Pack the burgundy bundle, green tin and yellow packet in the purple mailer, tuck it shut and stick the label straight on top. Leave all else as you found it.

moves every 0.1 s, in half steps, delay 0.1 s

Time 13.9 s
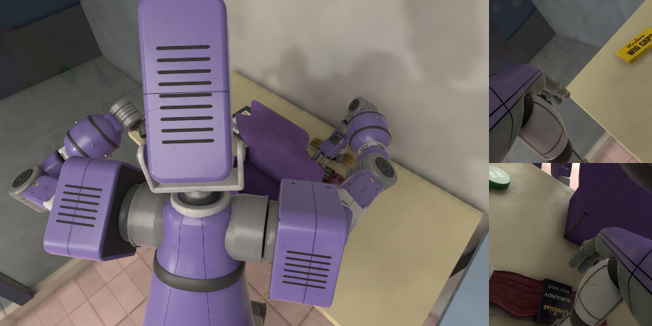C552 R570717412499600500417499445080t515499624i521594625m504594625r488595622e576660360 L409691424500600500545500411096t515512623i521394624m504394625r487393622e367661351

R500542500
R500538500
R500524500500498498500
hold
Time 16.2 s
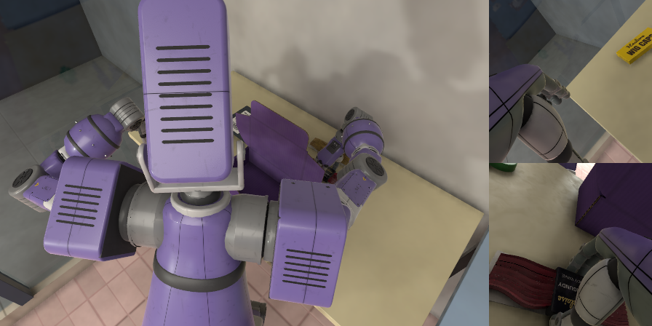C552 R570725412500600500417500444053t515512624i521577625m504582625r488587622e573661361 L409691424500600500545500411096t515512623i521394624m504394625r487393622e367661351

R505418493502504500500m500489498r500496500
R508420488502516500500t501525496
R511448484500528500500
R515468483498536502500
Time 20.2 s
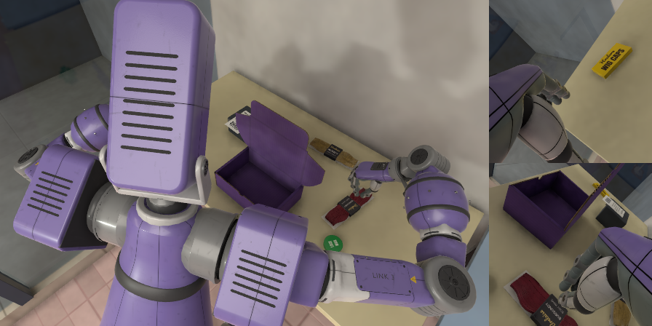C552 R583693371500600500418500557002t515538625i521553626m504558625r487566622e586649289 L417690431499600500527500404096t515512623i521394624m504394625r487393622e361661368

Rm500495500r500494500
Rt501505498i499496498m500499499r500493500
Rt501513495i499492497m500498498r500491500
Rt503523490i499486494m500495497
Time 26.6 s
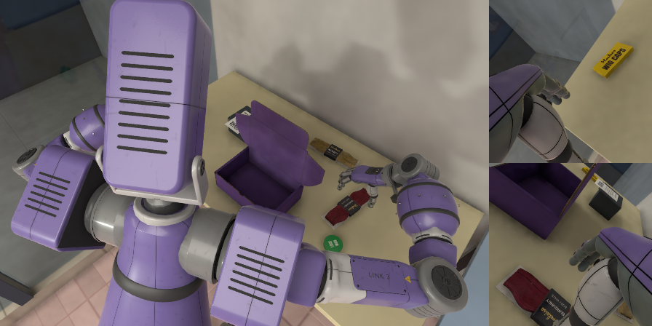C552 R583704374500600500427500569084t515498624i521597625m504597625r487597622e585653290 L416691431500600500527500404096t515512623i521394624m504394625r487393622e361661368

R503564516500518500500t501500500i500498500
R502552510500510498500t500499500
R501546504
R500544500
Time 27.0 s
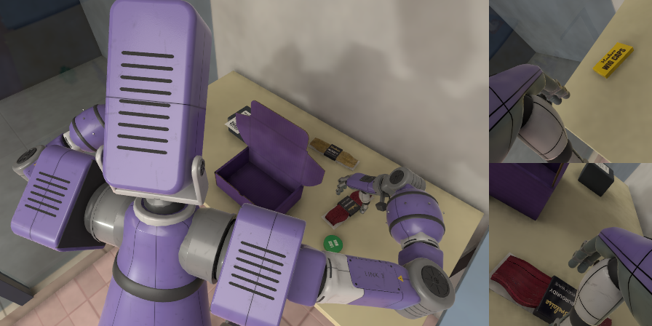C552 R584717378500600499438500578079t515500625i521594625m504595625r487595622e583659291 L416691431500600500527500404096t515512623i521394624m504394625r487393622e361661368

R502540500
R500524500
R500510500
hold
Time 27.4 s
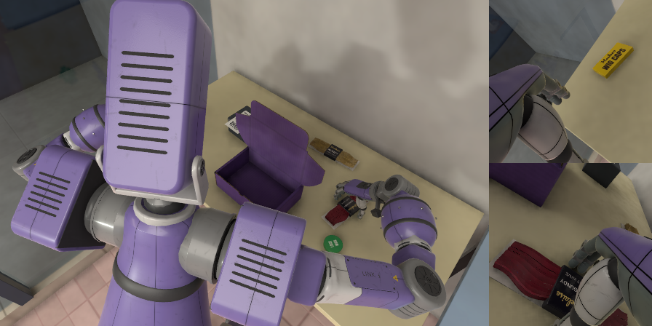C552 R584725378500600500438500579080t515500624i521594625m504595625r487595622e581662292 L416691431500600500527500404096t515512623i521394624m504394625r487393622e361661368

R500502500500500500500t500502500i500496500m500497500r500497500
Rt500504500i500494500m500495500r500495500
Rt500504500i500494500m500494500r500495500
Rt500504500i500494501m500494501r500495500
Rt500504500i500494500m500495501r500495500
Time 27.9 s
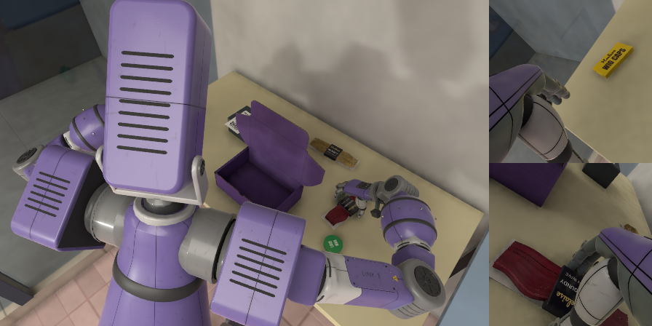C552 R584725378500600500438500578071t515503624i521588625m504591625r488590622e581662292 L416691431500600500527500404096t515512623i521394624m504394625r487393622e361661368

Rt500504500m500495500r500495500
Rt500504500i500496500m500495500r500495500
Rt500504500i500495500m500495500r500495500
Rt500504500i500495500m500495500r500495500
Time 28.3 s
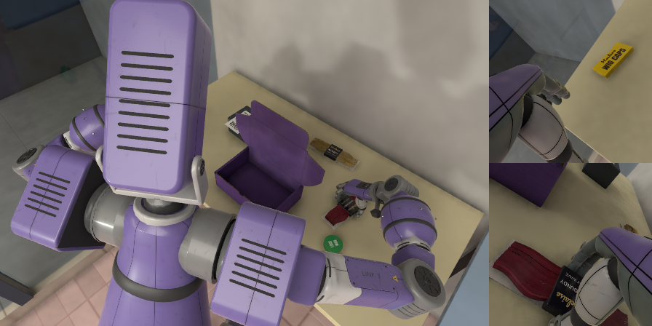C552 R584725378500600500438500578063t515507624i521583625m504587625r488584622e581662292 L416691431500600500527500404096t515512623i521394624m504394625r487393622e361661368

Rt500504500i500495500m500495500r500495500
Rt500499500i500501500m500495500r500495500
Rt500499500i500501500m500495500r500500499
Rm500495500r500501500
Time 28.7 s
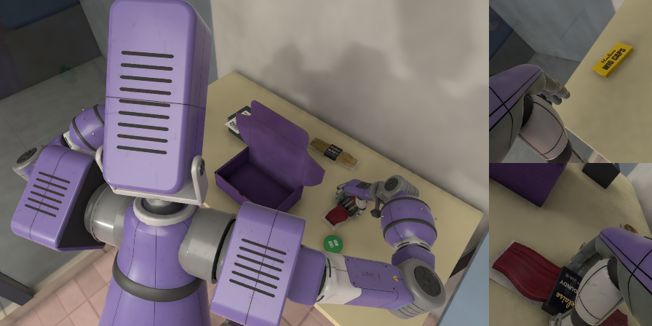C552 R584725378500600500438500578057t515509625i521581625m504580625r487579622e581662292 L416691431500600500527500404096t515512623i521394624m504394625r487393622e361661368

Rm500495500
Rt500510500i500495500m500498500r500499500
Rt501520498i500489499m500496499r500497500
R502496498t502528496i500485498m500493499r500496500
R500464498m500492498
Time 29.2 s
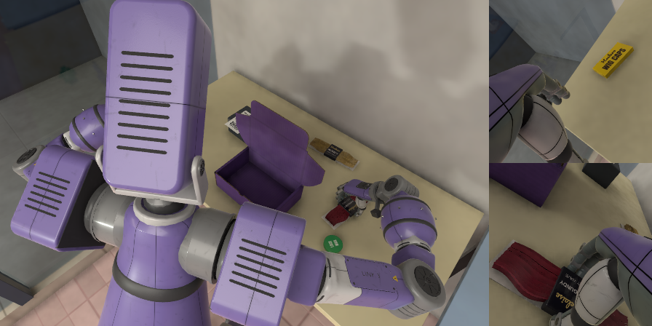C552 R584725378500600500438500578052t515512625i521579625m504579625r487579622e581662292 L416691431500600500527500404096t515512623i521394624m504394625r487393622e361661368

R500426498t501526495i499483497m500489498r500496499
R496406490500508500500m500489497r500495499e520444472
R490406479500514500500m500489498
R485412470500520502500
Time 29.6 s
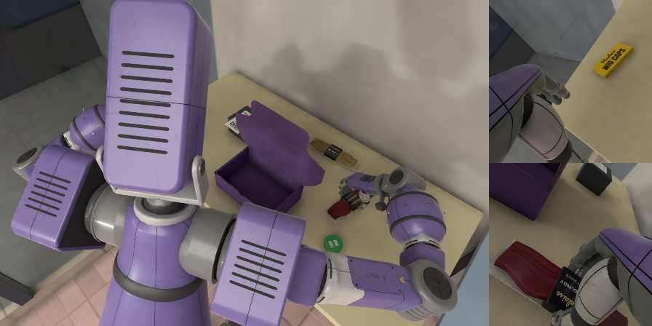C552 R583712377501600500440500580049t516513624i521578625m504578625r487577621e584656289 L416691431500600500527500404096t515512623i521394624m504394625r487393622e361661368

R484420468500522502500
R488450478500516502500
R495480493
R500500500t500527495m500491498
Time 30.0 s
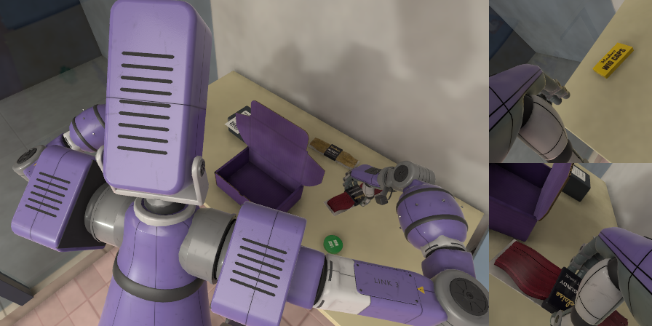C552 R580697371500600500451500587049t516513624i521577625m504577625r487576621e586641279 L416690431500600500527500404096t515512623i521394624m504394625r487393622e361661368

hold
hold
hold
R502500500
hold
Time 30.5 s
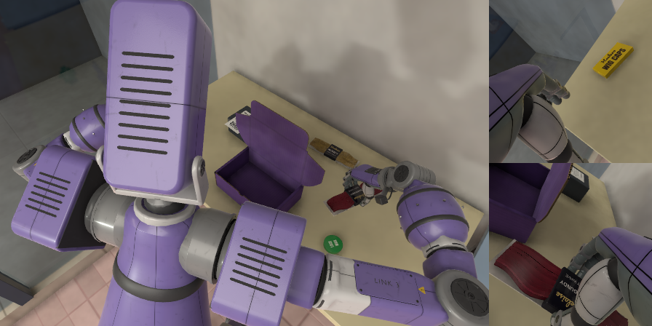C552 R580697371500600500451500587049t516513625i521577625m504577625r487577621e586641279 L416691431500600500527500404096t515512623i521394624m504394625r487393622e361661368

R502498500t499527495m501491498
hold
hold
hold
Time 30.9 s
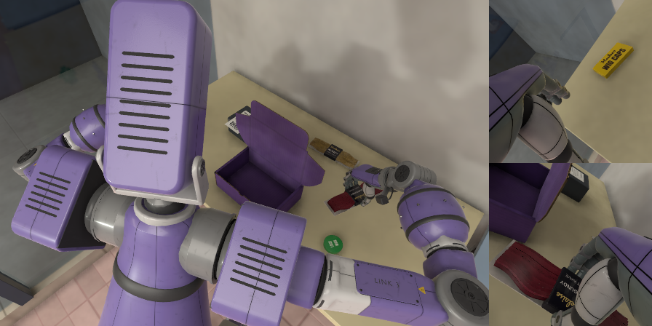C552 R581696371500600500451500587049t515513625i521577625m504577625r487577621e586641279 L416691431500600500527500404096t515512623i521394624m504394625r487393622e361661368

B500501498
B498505491
B495511482
B493518473
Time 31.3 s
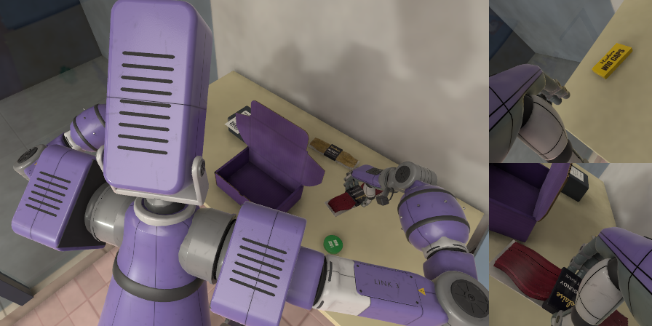C552 R581697370500600500452500588049t515513625i521577625m504577625r487577621e585641278 L417691432500600500526500404096t515512623i521394624m504394625r487393622e361661369

R496498499500500498500 B491524465
B490528457
B489532450
B488535447
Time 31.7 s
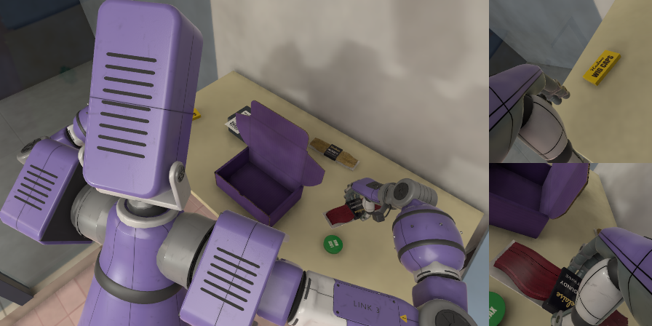C552 R577697355500600500463500593049t515513625i521577625m504577625r487577621e569641261 L422691436500600500515500401096t515512623i521394624m504394625r487393622e359661381

B487537443
B487537444
B487536445
B488535447
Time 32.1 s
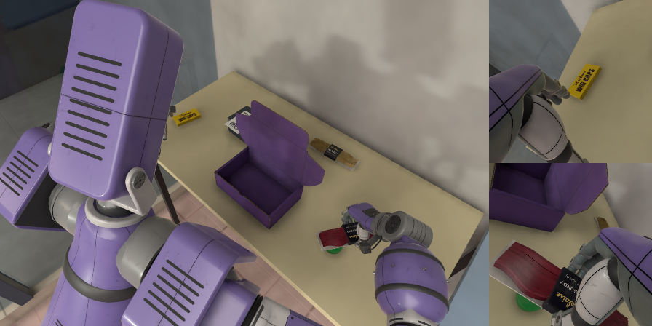C552 R571696338500600500477500597049t515513625i521577625m504577625r487577621e551641247 L428691440500600500501500400096t515512623i521394624m504394625r487393622e358661393

B489532450
B490527458
B491523464
B493518473
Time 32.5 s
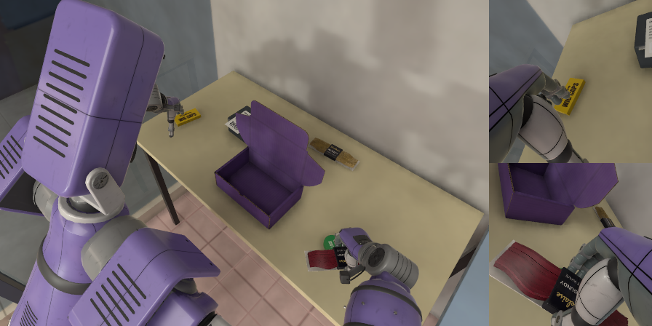C552 R560696320500600500492500600049t515513625i521577625m504577625r487577621e525641233 L436691443500600500485500401096t515512623i521394624m504394625r487393622e360661409

B495512482
B498506491
hold
hold
